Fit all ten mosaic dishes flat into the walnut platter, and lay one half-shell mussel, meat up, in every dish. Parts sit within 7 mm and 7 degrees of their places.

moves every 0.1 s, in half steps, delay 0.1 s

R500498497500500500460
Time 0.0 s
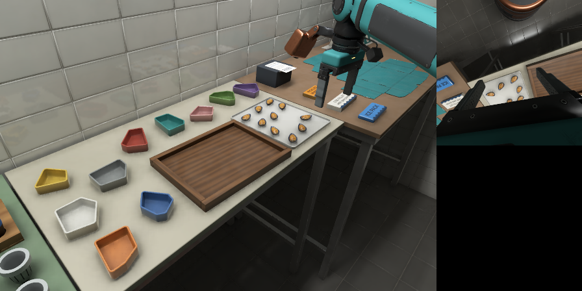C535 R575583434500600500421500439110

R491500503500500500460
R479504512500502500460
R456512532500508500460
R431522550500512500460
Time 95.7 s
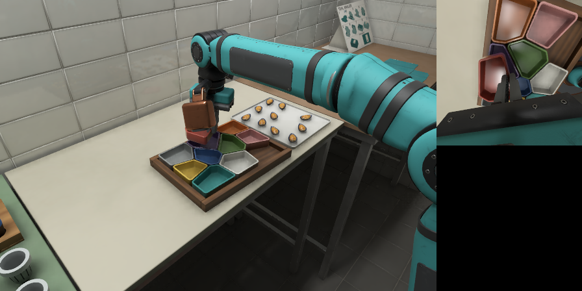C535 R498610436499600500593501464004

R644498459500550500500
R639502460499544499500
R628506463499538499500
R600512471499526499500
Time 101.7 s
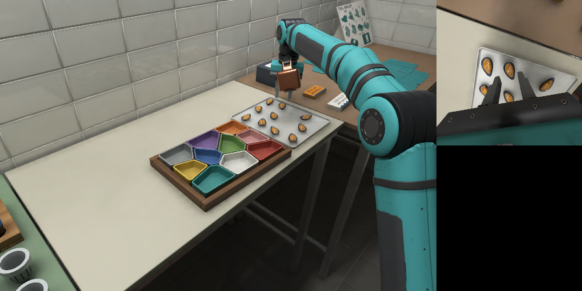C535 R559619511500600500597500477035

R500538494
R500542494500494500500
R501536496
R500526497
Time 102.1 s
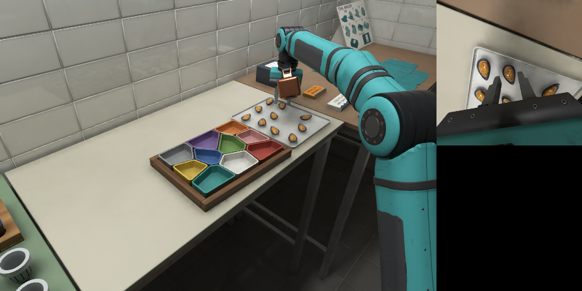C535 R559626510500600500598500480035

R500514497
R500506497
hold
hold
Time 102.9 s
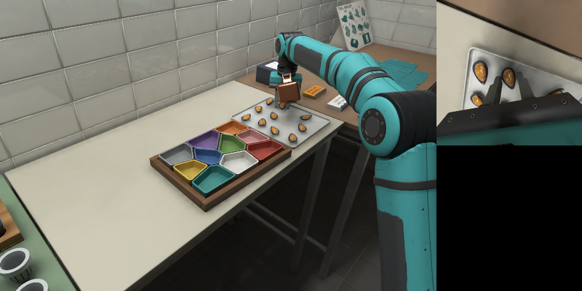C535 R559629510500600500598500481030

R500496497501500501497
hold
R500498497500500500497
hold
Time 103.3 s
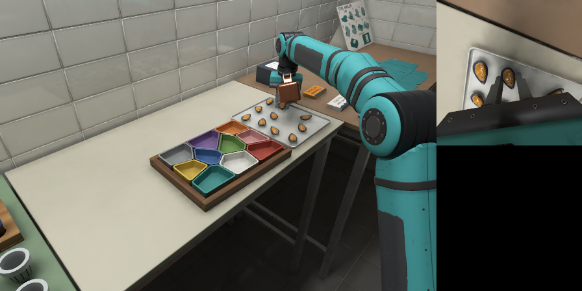C535 R559629510499600500598501481028

hold
hold
R497488497
R497478497
R500464497
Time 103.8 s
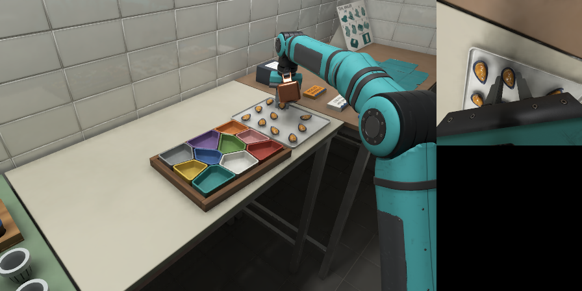C535 R559628510500600500598500481028

R500456494
R496442484501506501500
R488432464500514500500
R475436427501526499500
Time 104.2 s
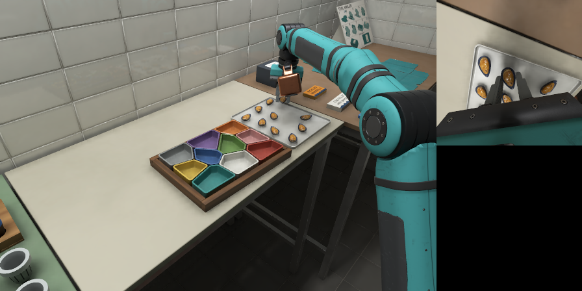C535 R559622509500600499598500480028

R461452393501534499500
R453474368500542500500
R450486359500548500500
R450496359500552500500
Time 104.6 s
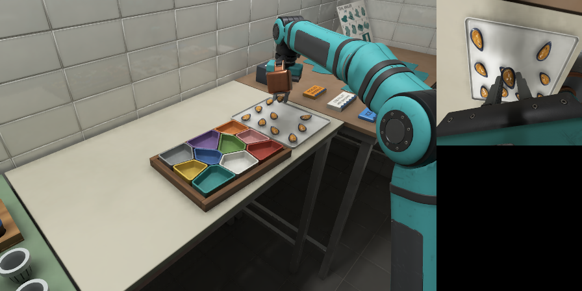C535 R553613494500600500592500462028

R449498358500554500500
R449498358499554501500
R450496356499554501500
R452496358500554503500
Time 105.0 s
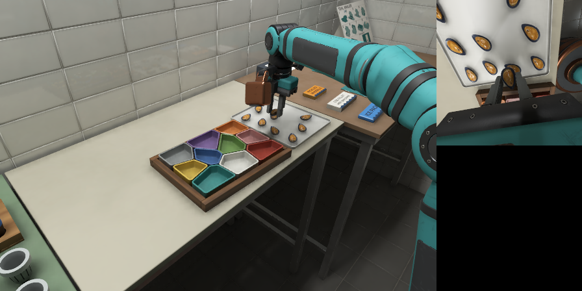C535 R543613466500600500572500431028

R450498359500550503500
R452502363499544501500
R456508373499536501500
R467516402500526500500
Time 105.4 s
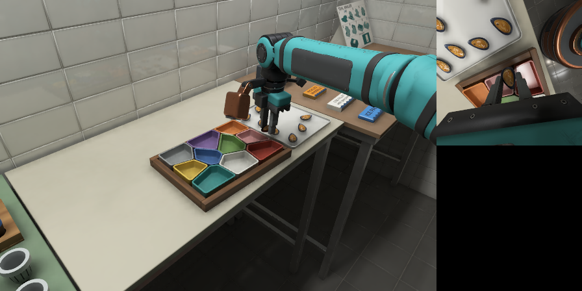C535 R535614441500600500549500413028

R479520435500516500500
R488516467
R496508487499502501500
hold
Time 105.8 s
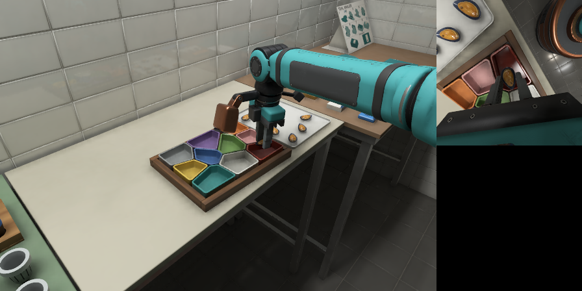C535 R531617430500600501540500408028

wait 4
R501498499
hold
hold
R503508500
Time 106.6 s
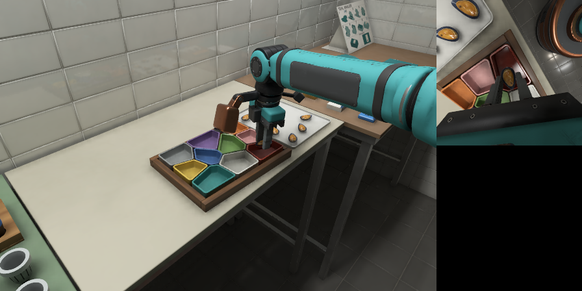C535 R531617430500600500540500408028

R506520500500502500500
R506532500
R504538499
R501532499
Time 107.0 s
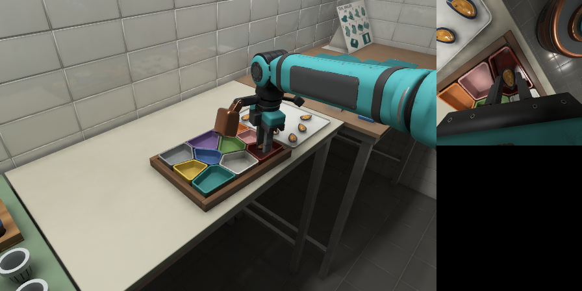C535 R532621431500600500539500408028

R501524499
hold
hold
hold
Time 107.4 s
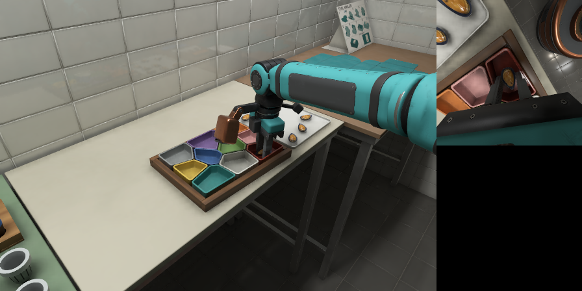C535 R532625431500600500539500408028

R500498497500500500503
hold
hold
hold
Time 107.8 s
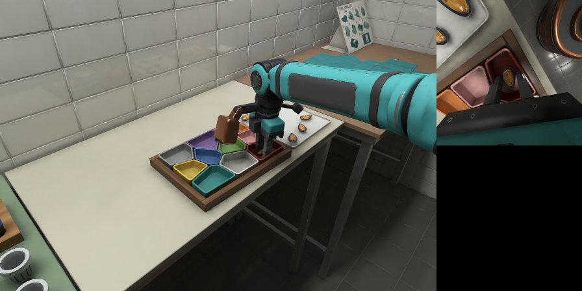C535 R532626431500600500539500408031

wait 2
R500484500
R500468500
R501452499
R504444501
R519442523
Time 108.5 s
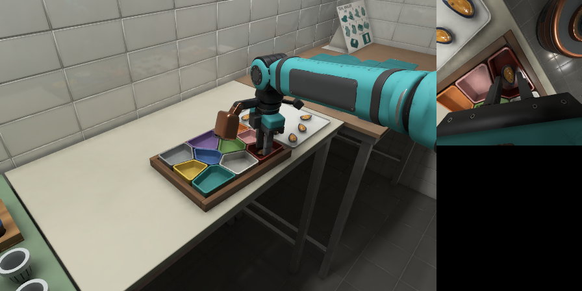C535 R532622431500600500539500408031

R540448550500498500500
R563466580500496500500
R580482601500494500500
R590492611500494500500
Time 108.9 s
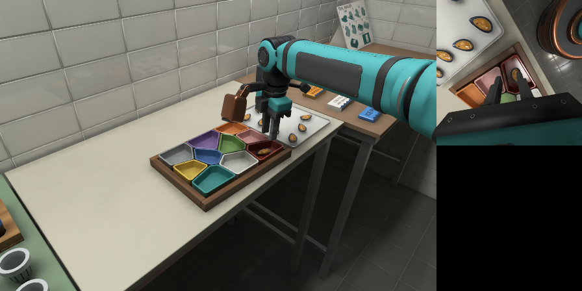C535 R538613438500600500540500408031

R593496614501492499505
R593498614501492499500
R593498614501492499500
R592498616501492499500
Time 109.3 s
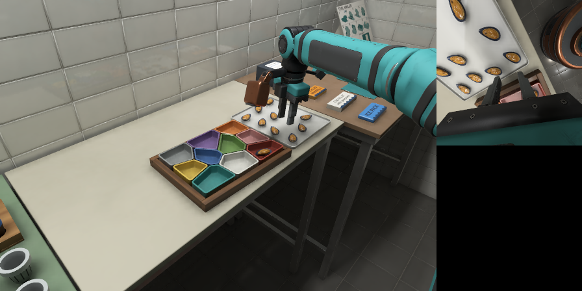C535 R553612458499600500544500410036

R591500615501492499500
R586510609501494499500
R577520598501496499500
R555530569501496499500
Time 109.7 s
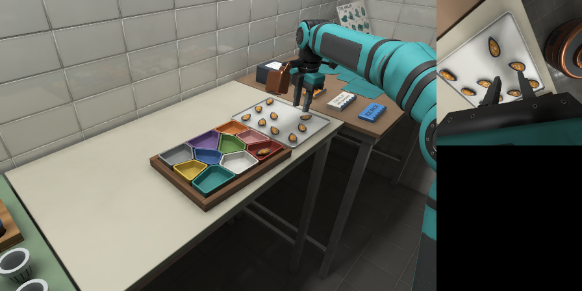C535 R569612479499600500548500412036

R533532540
R514522514
hold
hold
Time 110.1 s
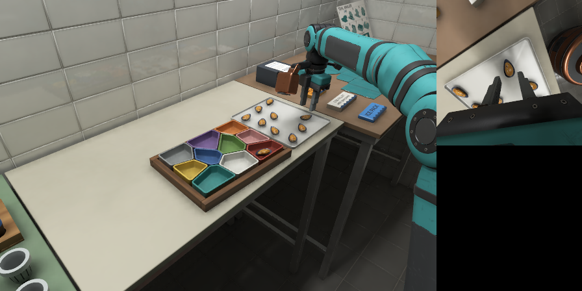C535 R577618489499600500550500413036

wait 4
R499496496
hold
hold
hold
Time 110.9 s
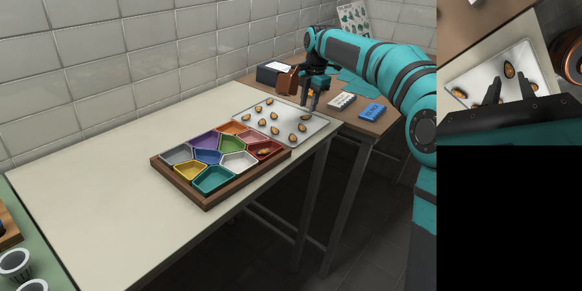C535 R577618489500600500550500413036

R500510497
R500524497
R500538497
R500544497
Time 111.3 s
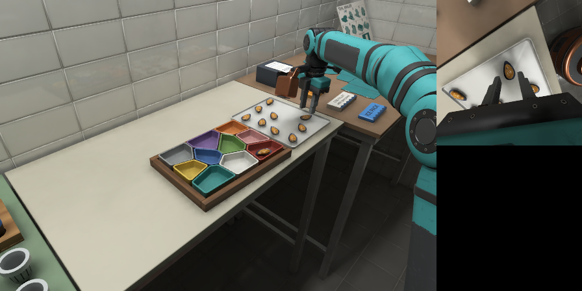C535 R577620489500600500550500413036

R500538497
R500528497
R500516497
hold
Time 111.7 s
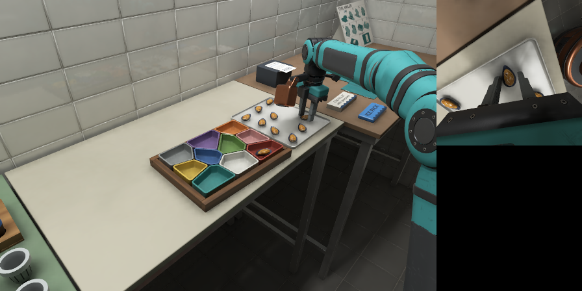C535 R577628489500600500550500413036

hold
R500498497
R500498497500500500497
hold
hold
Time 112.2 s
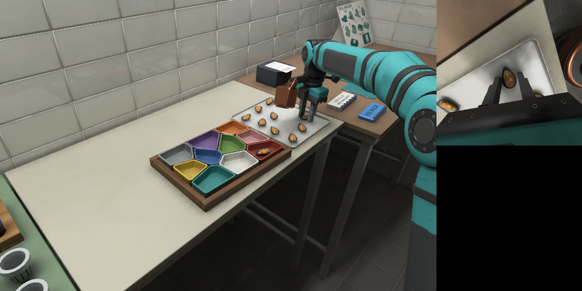C535 R577629489500600500550500413033

R500496497500500500497
hold
R500496497500500500497
hold
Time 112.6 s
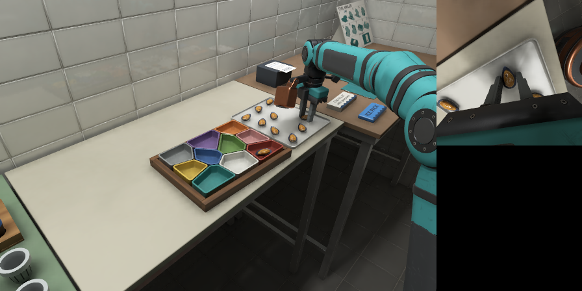C535 R577629489500600500550500413028

R499498499501500499497
hold
hold
hold
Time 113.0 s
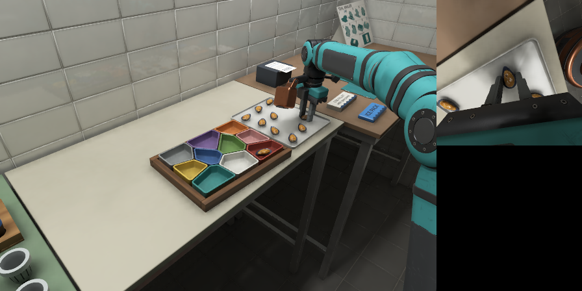C535 R577629489500600500550500413028

hold
R500488497
R500476497
R500464497
R497456494
R487444490500498500500
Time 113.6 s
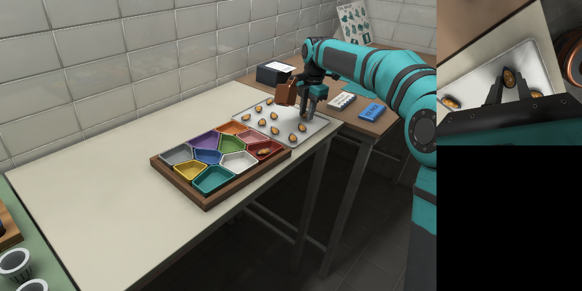C535 R577626489500600500550500413028

R469434480500496500500
R433438462500492500500
R401454443500488500500
R377474430500484500500
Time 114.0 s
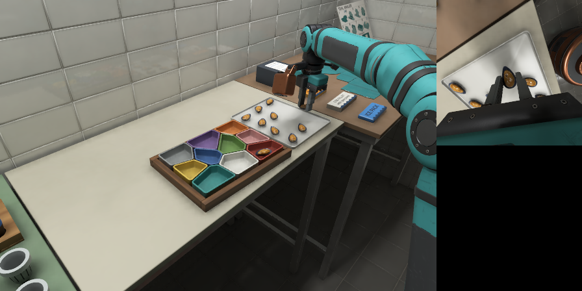C535 R572616486500600500552500414028

R369488424500482500500
R367496422499482501500
R367498422500480503500
R367498422500480503500
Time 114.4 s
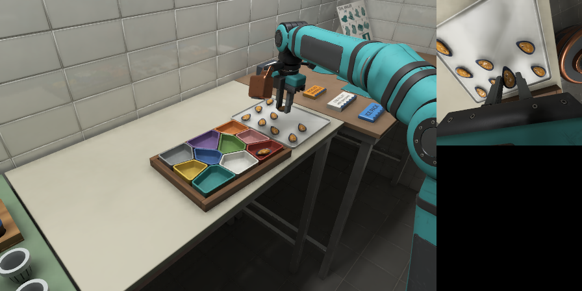C535 R550613474501600500560500420028

R366498424501478501500
R364498422500480500500
R364498422499480501500
R366498424499480501500
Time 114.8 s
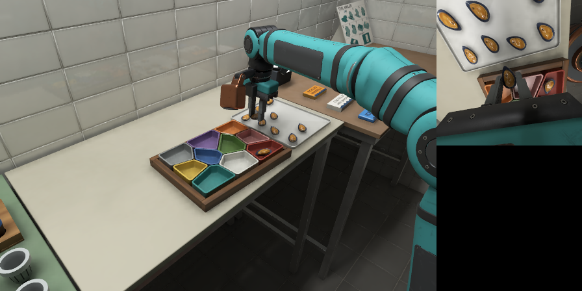C535 R526613460500600501570500428028

R367498425499482501500
R371502427499484501500
R381508431499486501500
R409516449
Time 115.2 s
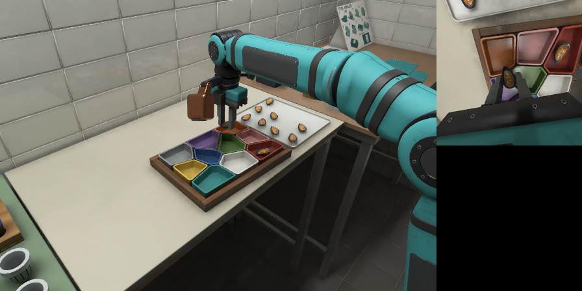C535 R503613447500600500577500437028

R440522466501494501500
R471516484
R490508493
R500500497
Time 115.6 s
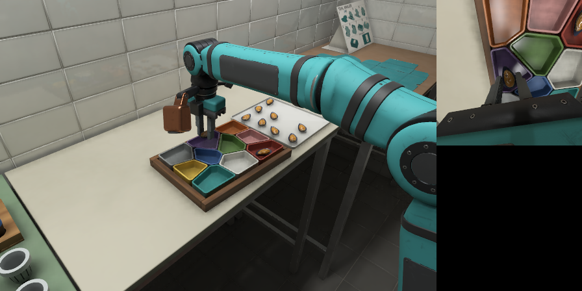C535 R490617440500600501580500440028

R501498499499500501500
R501498499
hold
hold
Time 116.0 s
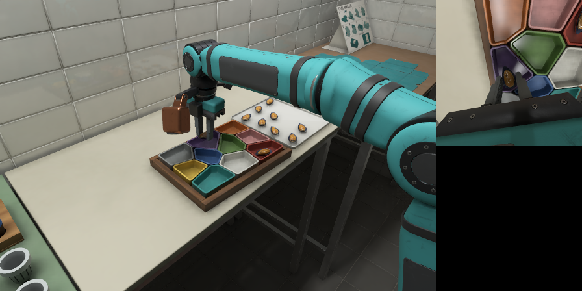C535 R490617440500600500580500440028

hold
R503498500
hold
R504498499
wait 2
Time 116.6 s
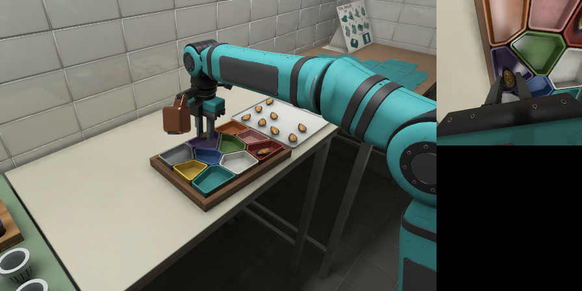C535 R490617440500600500580500440028

hold
hold
R501508501
R501520501
R501532501
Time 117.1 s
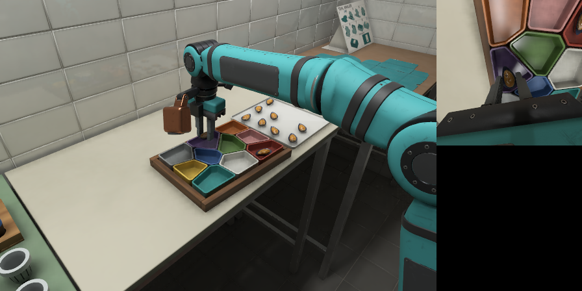C535 R490618440500600500580500440028

R501536499
R501530499
R501522499
R501512499
